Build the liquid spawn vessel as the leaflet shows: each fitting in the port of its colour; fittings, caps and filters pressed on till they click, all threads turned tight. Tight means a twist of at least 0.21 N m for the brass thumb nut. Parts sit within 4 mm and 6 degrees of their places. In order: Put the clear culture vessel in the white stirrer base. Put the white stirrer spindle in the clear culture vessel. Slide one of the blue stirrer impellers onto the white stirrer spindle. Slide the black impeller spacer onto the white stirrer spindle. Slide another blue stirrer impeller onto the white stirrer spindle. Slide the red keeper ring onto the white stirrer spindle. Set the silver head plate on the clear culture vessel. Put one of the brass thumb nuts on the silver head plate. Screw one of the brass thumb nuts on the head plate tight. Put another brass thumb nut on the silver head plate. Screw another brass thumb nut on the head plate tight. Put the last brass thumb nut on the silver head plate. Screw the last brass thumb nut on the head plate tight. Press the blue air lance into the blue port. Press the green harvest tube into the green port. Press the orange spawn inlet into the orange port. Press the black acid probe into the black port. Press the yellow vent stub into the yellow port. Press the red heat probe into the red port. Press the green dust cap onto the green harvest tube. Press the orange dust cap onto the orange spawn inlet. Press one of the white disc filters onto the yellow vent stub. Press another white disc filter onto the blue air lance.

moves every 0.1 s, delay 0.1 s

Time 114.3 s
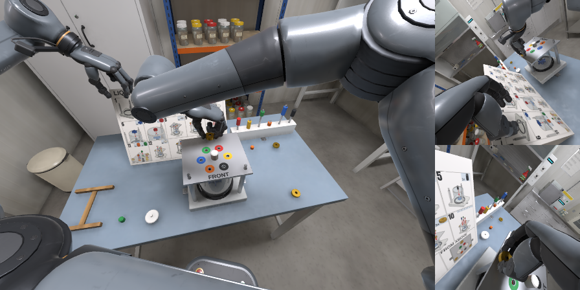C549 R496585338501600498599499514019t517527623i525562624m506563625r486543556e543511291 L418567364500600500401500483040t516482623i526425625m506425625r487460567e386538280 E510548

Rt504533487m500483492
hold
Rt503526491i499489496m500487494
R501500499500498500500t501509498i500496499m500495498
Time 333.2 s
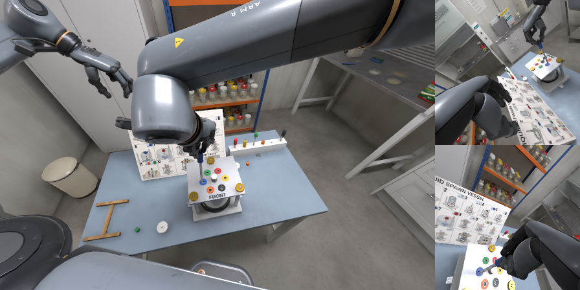C549 R488581317500600501533499594005t517534623i524553624m506559624r486543556e562501285 L418566364500600500402500482040t516482623i526425625m506425625r487460567e386538280 E510548

R498502500502500497500
R498503500502500497500
R499506500
R500508500501500499500
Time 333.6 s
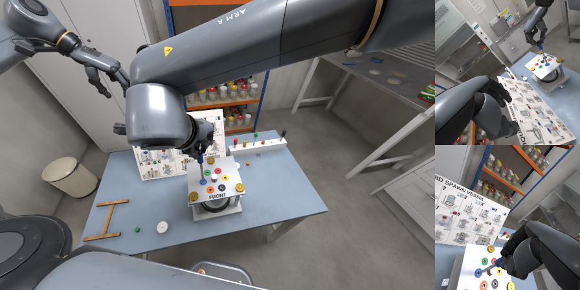C549 R488583317504600503533496594005t517534623i524553624m506559624r486543556e559501286 L418566364500600500402500482040t516482623i526425625m506425625r487460567e386538280 E510548

R500510500
R500509499
R501508499
hold
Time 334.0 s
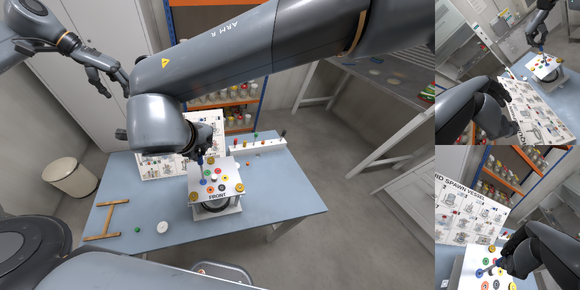C549 R487584317504600504533495594005t517534622i524553624m506559624r486543556e558502287 L418566364500600500402500482040t516482623i526425625m506425625r487460567e386538281 E510548

Rt505531486i499487494m500481490
hold
R502506501
R501502500
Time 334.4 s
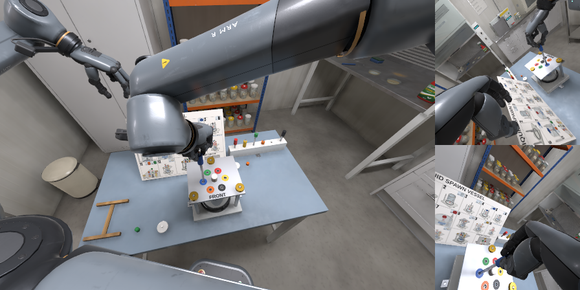C549 R487584317504600504533495594005t517534623i524553624m506559624r486543556e558502287 L418566364500600500402500482040t516482623i526425625m506425625r487460567e386538281 E510548

R501497500
R501493501e502495496
R501491500e502494495
R500492499
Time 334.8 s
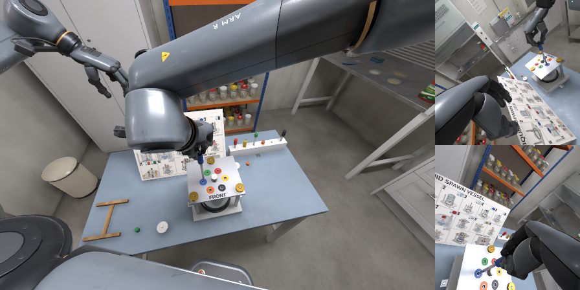C549 R488582317504600503533496594005t517534623i524553624m506559624r486543556e559500285 L418566364500600500402500482040t516482623i526425625m506425625r487460567e386538280 E510548

R500494499
hold
hold
hold
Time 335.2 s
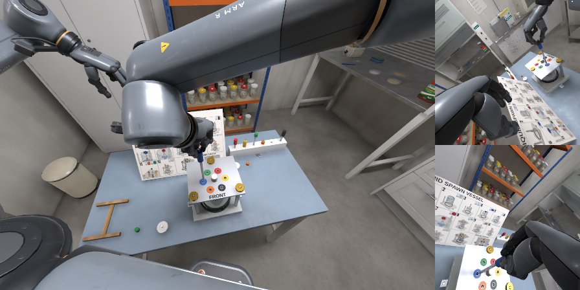C549 R488580317504600503533496594005t517534623i524553624m506559624r486543556e559500284 L418566364500600500402500482040t516482623i526425625m506425625r487460567e386538280 E510548

R500504500500500501500
R500507500
R500509500
R500509500
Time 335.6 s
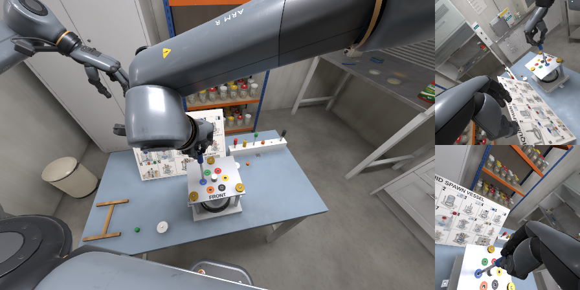C549 R487584317503600503533496594005t517534623i524553624m506559624r486543556e559501285 L418566364500600500402500482040t516482623i526425625m506425625r487460567e386538280 E510548

R500509500
R500508499
R500505499
hold
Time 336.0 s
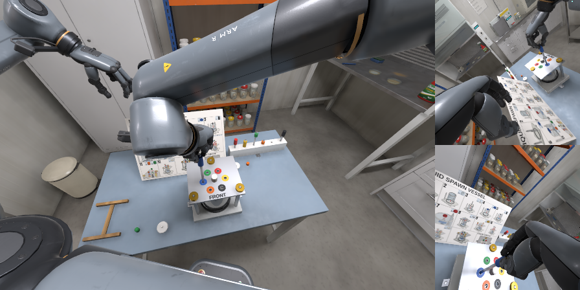C549 R487586317503600503533496594005t517534623i524553624m506559624r486543556e558502286 L418566364500600500402500482040t516482623i526425625m506425625r487460567e386538280 E510548

hold
R501508500
R501518500
R500526500
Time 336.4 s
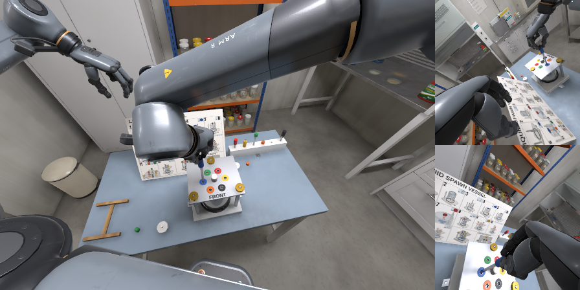C549 R488590317503600503533496594005t517534623i524553624m506559624r486543556e557503288 L418566364500600500402500482040t516482623i526425625m506425625r487460567e386538280 E510548

R500530500
R500531499
R500531499
R500529499
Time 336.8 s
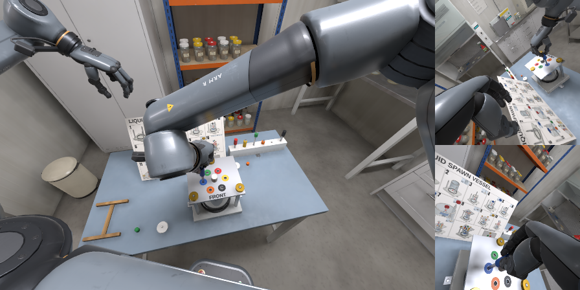C549 R487604317503600503533496594005t517534623i524553624m506559624r486543556e552509291 L418566364500600500402500482040t516482623i526425625m506425625r487460567e386538280 E510548

R501527500
R500520500
R500513500
R500511499m500480489
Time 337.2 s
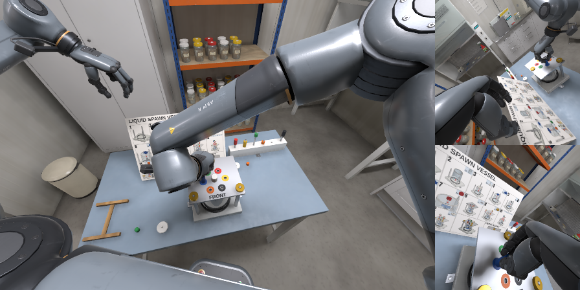C549 R487613317503600503533496594005t517534623i524553624m506559624r486543556e549514294 L418566364500600500402500482040t516482623i526425625m506425625r487460567e386538280 E510548

R501512499
R502516499t504532485i499485493m500483492
R501519499
hold
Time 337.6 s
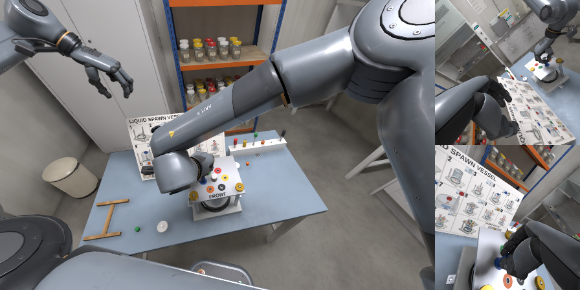C549 R487614318503600505533495594004t517535622i524552623m506560623r486543556e548515295 L418566364500600500402500482040t516482623i526425625m506425625r487460567e386538281 E510548

R502518500
hold
hold
R502511500
R502505500
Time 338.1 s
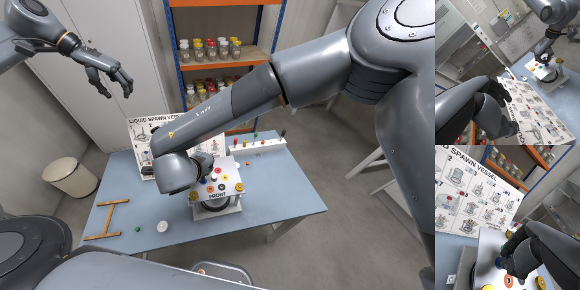C549 R487614318503600504533495594004t517535622i524551623m506560623r486543556e548515295 L418566364500600500402500482040t516482623i526425625m506425625r487460567e386538281 E510548

R502501500
R501498500
R501498500
hold
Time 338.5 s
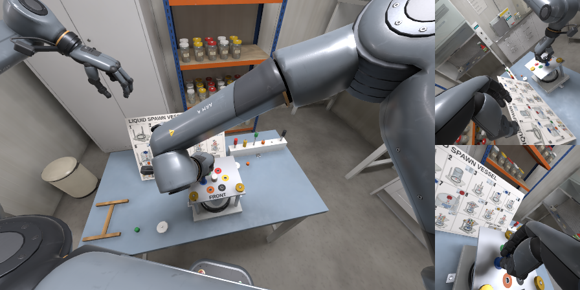C549 R487613317503600503533496594004t517535622i524552623m506560624r486543556e549514294 L418566364500600500402500482040t516482623i526425625m506425625r487460567e386538280 E510548

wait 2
R501499500500499500500t503524490i499489495m500486494
R501500500500498500500t501508497i500496498m500495498
Rt500499500i500501500m500501500
Rt500499500i500501500
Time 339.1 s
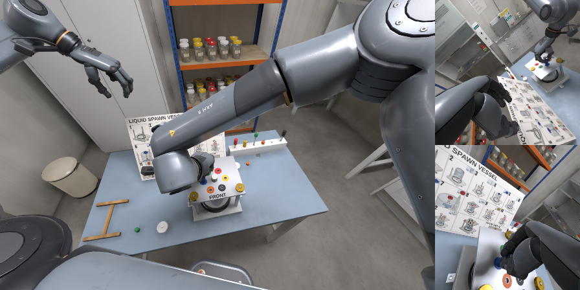C549 R487613317503600503531496595006t517533622i524552624m506560624r486543556e549514294 L418566364500600500402500482040t516482623i526425625m506425625r487460567e386538280 E510548

Rt500499500i500502500m500502500
R501499499t500499500i500502500m500502500
R501491499t500495500i501508500m500506500r500499502
R502480500499500501500t500488500i502519500m500511499r500499505
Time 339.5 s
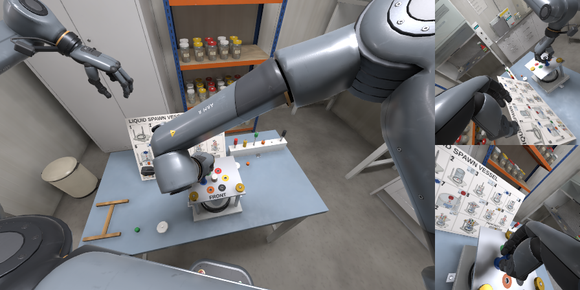C549 R488612317503600503531496595013t517530623i524556624m506564625r487542557e550513293 L418566364500600500402500482040t516482623i526425625m506425625r487460567e386538280 E510548

R505468504498501502500t500488501i502521500m500511500r500499505e519483492
R509461510497501503500t500493501i501513501m500506500r500499506e527482490
R519465522i500504501r500499505
R530475534499500501500r500499504
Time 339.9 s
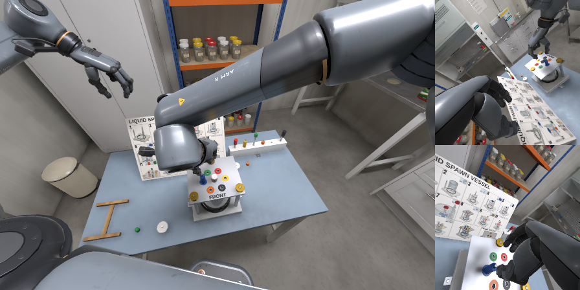C549 R492597322500600500532500595038t517520624i526575625m506574624r487541564e561507290 L418567364500600500402500482040t516482623i526425625m506425625r487460567e386538281 E510548

R537489541i500499500
R539499544r500500501
R538506544r500500501
R538510543
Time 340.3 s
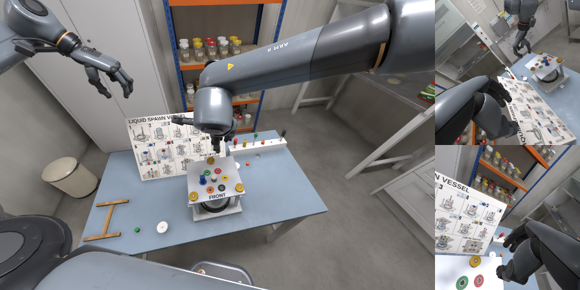C549 R508595341500600500532500595038t517520624i526574625m506574624r487540566e576510288 L418567364500600500402500482040t516482623i526425625m506425625r487460567e386538280 E510548

R538514542
R537516542
R537519542e512516504
R537520542e510517504
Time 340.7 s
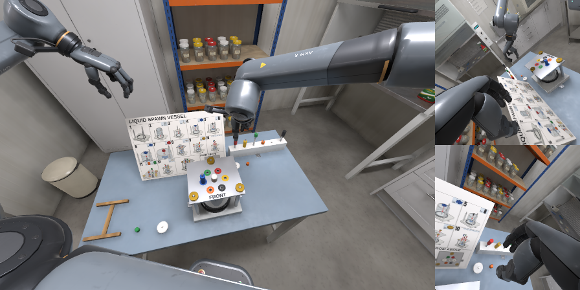C549 R525602359500600499532501595038t517520624i526574625m506574624r487540567e583517290 L418567364500600500402500482040t516482623i526425625m506425625r487460567e386538280 E510548

R536521541e508521506
R535523540e507524507
R532523538e504524507
R530522534501500501500e502524507
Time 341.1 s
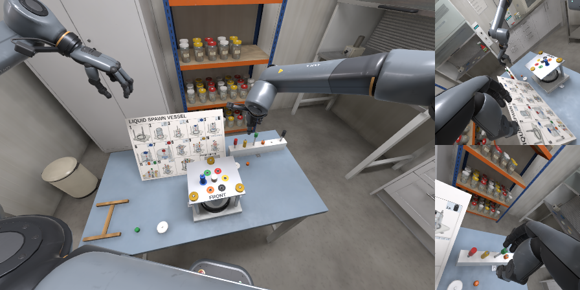C549 R541612377500600499532501595038t517520624i526574625m506574624r487540567e586527293 L418567364500600500402500482040t516482623i526425625m506425625r487460567e386538280 E510548

R523519527
R516515519
R510510512
R506507508
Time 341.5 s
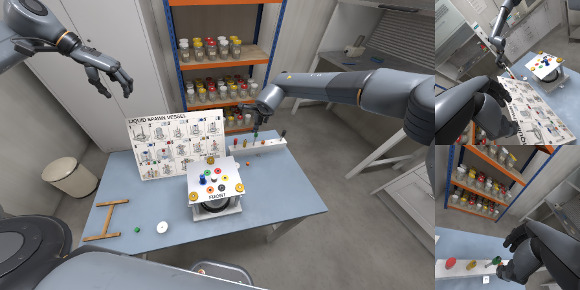C549 R549618386500600499532501595038t517520624i526574625m506574624r487540567e586535295 L418566364500600500402500482040t516482623i526425625m506425625r487460567e386538280 E510548

R503506505
R501504503
hold
hold
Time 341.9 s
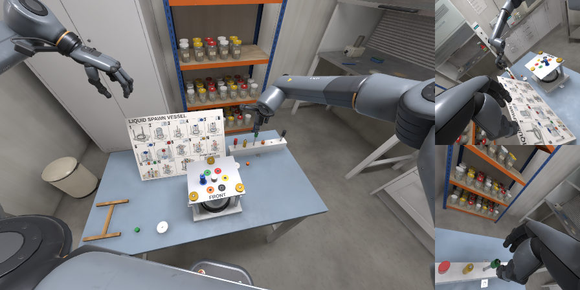C549 R550620388500600500532500595038t517520624i526574625m506574624r487540567e586537296 L418566364500600500402500482040t516482623i526425625m506425625r487460567e386538280 E510548

R500500499
hold
R500501500t500503500i500497500m500498500
R500506500t500505500i500495500m500495500
R500511499t500505500
